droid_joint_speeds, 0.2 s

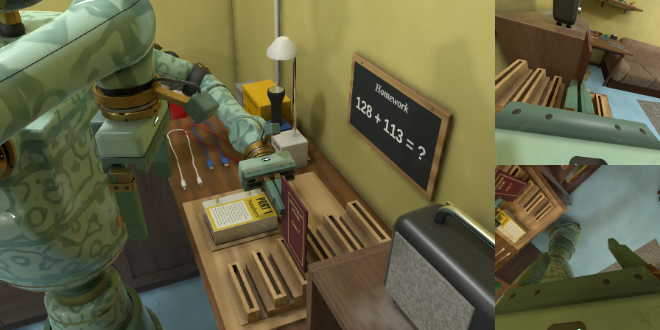R joints 145 60 -110 125 -96 119 -158, 322 -257 397, 0 0 -100, 0 -100 0, 110. L joints 49 41 -69 107 -105 17 -29, 478 3 169, 38 -89 -26, -92 -40 0, 3. Torso joints 392. Base. Camera 497 -683 738, -10 82 -56, 99 9 -5

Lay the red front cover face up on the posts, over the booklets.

[0.00, 0.00, 0.00, 0.00, 0.00, 0.00, 0.00, 0.00, -0.15, 0.50, 0.04, 0.32, 0.79, -0.12, -0.69, 1.00, 0.000, 0.000, 0.000, 0.00]
